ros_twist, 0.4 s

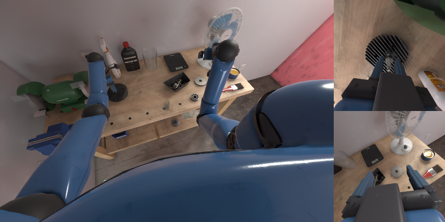R 553 -416 1178, 71 -30 -64, -39 -92 0, 94. L 707 166 960, -1 0 -100, 96 27 -1, 32. Camera 92 -21 1585, 46 -15 -88, -32 -95 0

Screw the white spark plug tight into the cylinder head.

right_twist: {linear: {x: 0.000, y: 0.000, z: 0.000}, angular: {x: 0.00, y: 0.00, z: 0.00}}
right_gripper: {position: 0.094}
left_twist: {linear: {x: 0.000, y: 0.000, z: 0.000}, angular: {x: 0.00, y: 0.00, z: 0.00}}
left_gripper: {position: 0.009}
